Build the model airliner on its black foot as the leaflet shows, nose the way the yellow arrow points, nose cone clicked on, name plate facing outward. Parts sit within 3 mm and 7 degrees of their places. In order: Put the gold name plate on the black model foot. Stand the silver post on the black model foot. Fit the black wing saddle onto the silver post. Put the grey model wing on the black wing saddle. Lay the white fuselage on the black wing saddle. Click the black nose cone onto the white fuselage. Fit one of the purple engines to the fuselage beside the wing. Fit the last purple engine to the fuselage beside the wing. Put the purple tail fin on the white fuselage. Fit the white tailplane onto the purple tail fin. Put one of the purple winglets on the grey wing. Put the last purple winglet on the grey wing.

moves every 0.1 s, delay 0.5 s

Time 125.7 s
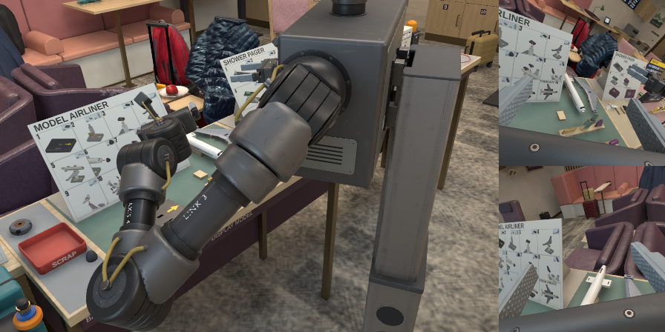C531 R481623599404515524525504597110e605639575 L445610491482519597593470523110e448627368

hold
B495500502
B484500506
B469500512
B456499518
B447499522
R503498498 B443499523
B446499521
B453499519
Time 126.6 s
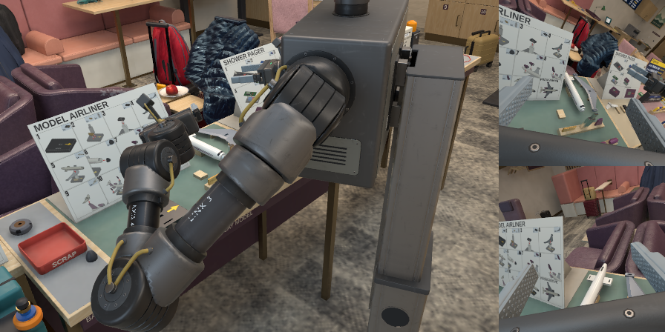C531 R482624597404515523524504597110e607639574 L447610489481519596592470524110e451627366

R497502502 B464499514
B479500508
B493500506
B499500517
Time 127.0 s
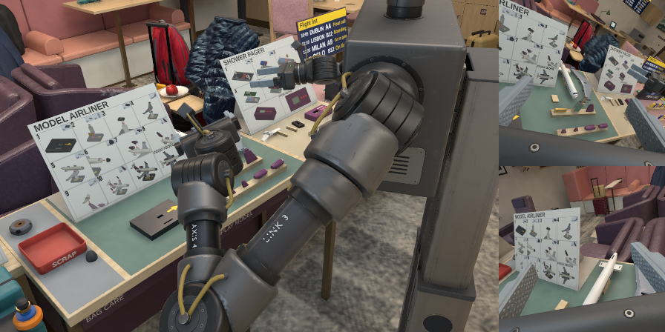C531 R497623584402514517518504598110e620639570 L469609474475519595591470530110e477627353

B501500536
R498500499 L499500498 B501500550
L502499496 B500500553
R501498497 B500500548
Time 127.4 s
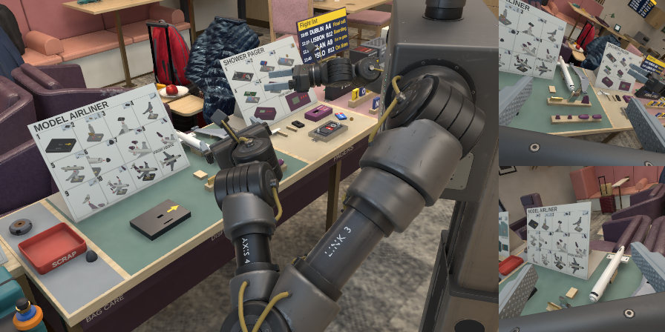C531 R505622577402514513514504599110e630639568 L481609466471518594590471533110e497627345

B500500533
R500501502 B500500514
R501502504 L499500504
hold
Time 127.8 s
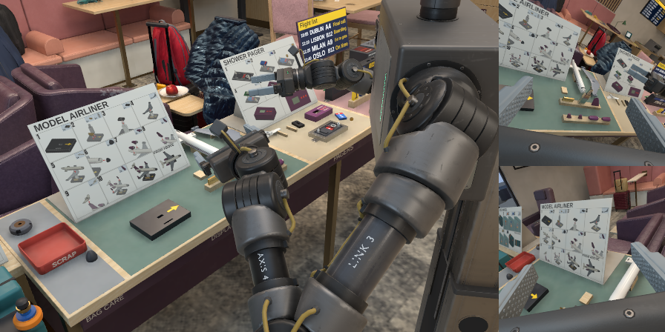C531 R489623567401515502503504600110e619639571 L478610454461519590585470543110e507627337

hold
hold
hold
hold
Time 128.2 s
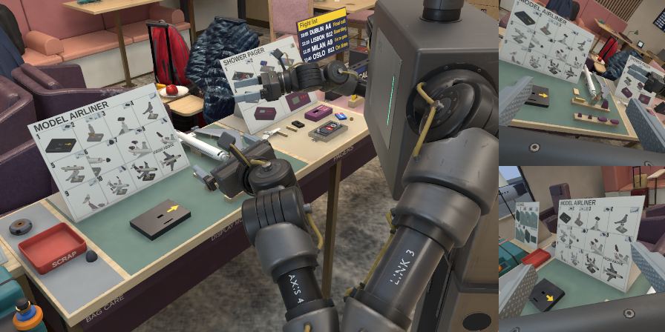C531 R481623558401515494495504600110e606640573 L479610445454519587581470550110e519627328

hold
hold
hold
hold
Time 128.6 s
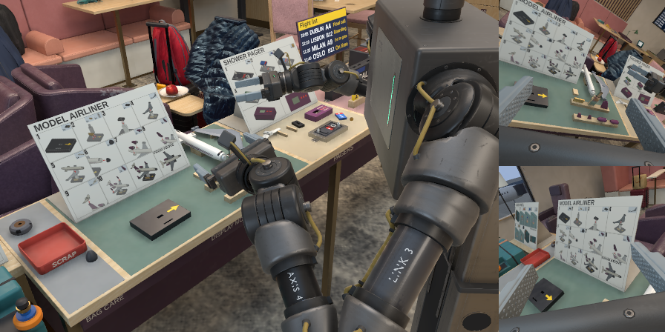C531 R481623559401515495495504600110e607639573 L479610445454519587582470550110e519627329

R499500499
R498501497500499500500
R495501494499498500500
R492502489498497500500
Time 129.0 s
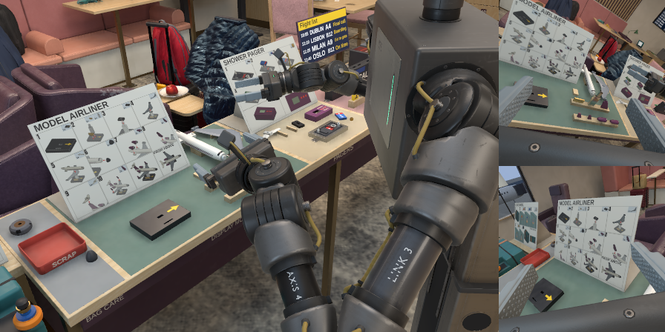C531 R481623559401515495495504600110e607639573 L479610446454519587582470550110e518627329

R489503483498495500500
R486503478497493500500
R483503474497492499500
R481503469497491499500
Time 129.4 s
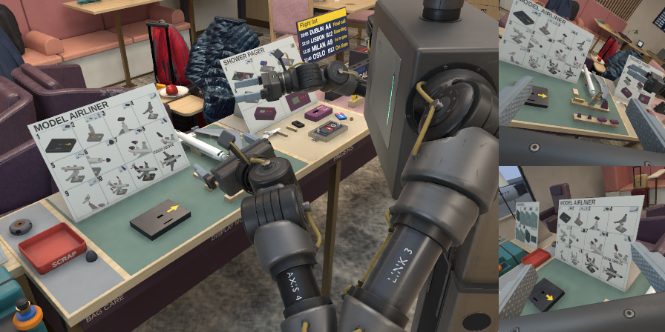C531 R481623558401515494494504600110e607639573 L479610446454519587582470550110e518627329

R481504465497489499500
R480504460497488498500e468500509
R480504456498487497500e464497511
R481504454499486497500e461496511
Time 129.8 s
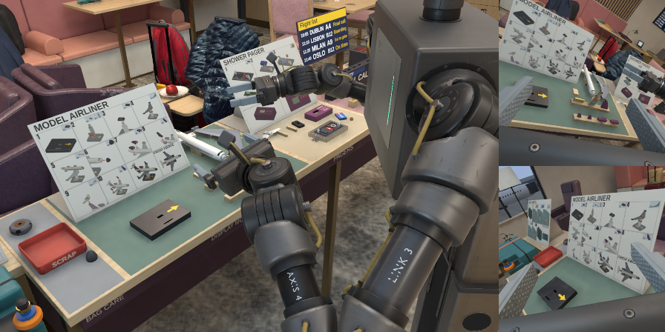C531 R476624550402514485486508599110e601641573 L479610445454519587582470550110e518627329

R483505453500485497500e460495510
R485506451501484496500e458492510
R488507452502484495500e457488510
R491510454504484495500e457485510
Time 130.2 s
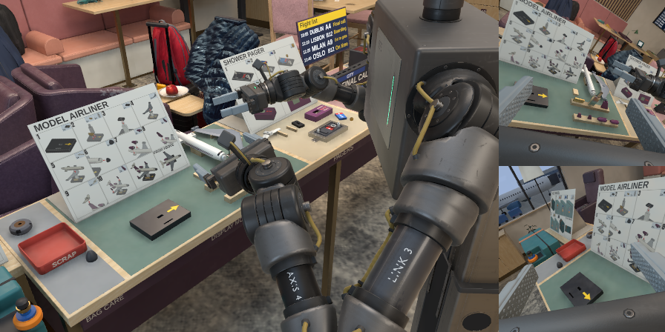C531 R468626534406516469471512595110e589643575 L479610446454519587582470550110e518627329

R493512457506484494500e456481511
R495515462507485493500e457477511
R498518469509486493500e459474511
R500521476511487492500e460471511
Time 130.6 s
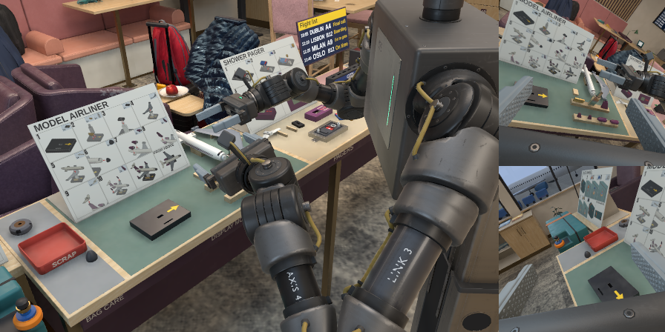C531 R462628514416520450452514587110e572641578 L479610446454519587582470550110e518627329

R501524484512488491500e462467511
R501524492513490491500e465465510
R501524499514491491500e468464509
R502523506514492491500e470463507
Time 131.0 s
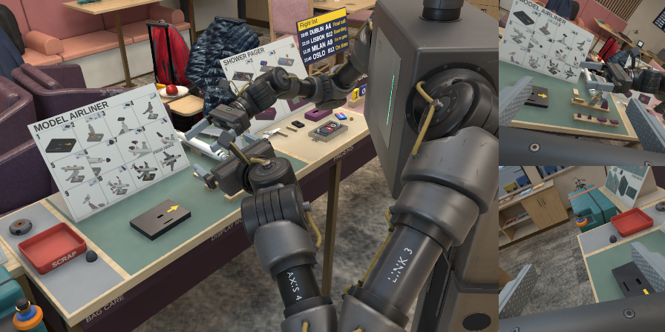C531 R459634496430532436435511576110e554634581 L479610445454519587582470550110e519627329

R502521511513493491500e473463506
R502518515513494490500e474463504
R501515518513495490500e476463502
R501512522512496490500e479462501
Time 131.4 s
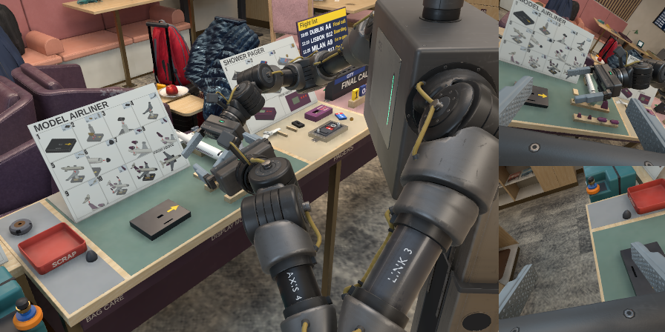C531 R460644490446551434425506566110e538621584 L479610446454519587582470550110e518627329

R501510526512497491500e482463501
R501507530512498491500e485464501
R501504532512500491500e487465500
R500500535511502491500e489465499
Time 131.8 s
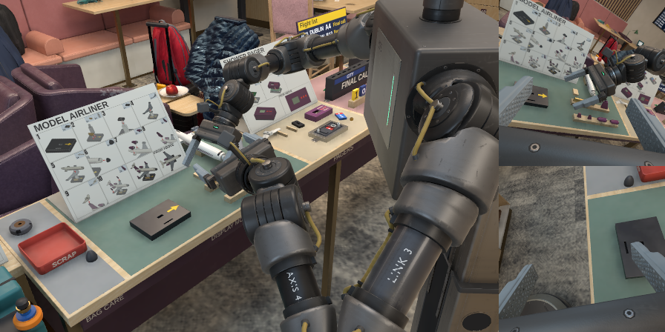C531 R460652495459570441420503559110e526606586 L479610446454519587582470550110e518627329

R500499536511503492500e492469499
R500496536510503493500e495471500
R501495534509504494500e496472500
R500494533508504494500e496472499
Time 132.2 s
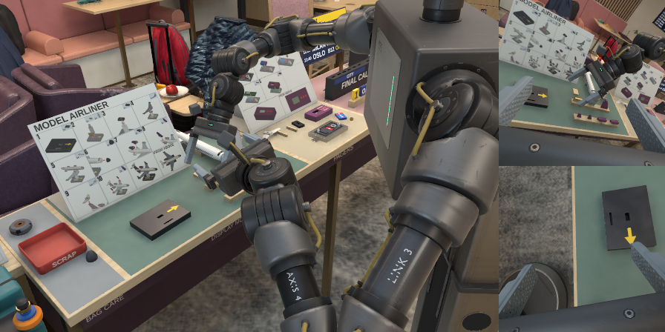C531 R460656507471584453418503557110e519591587 L479610445454519587582470550110e518627329

R500493530507504495500e498477499 Le501499500
R501492527507504496500e499480498
R502494523506504496500e500485500
R501494519504504497500e500488499
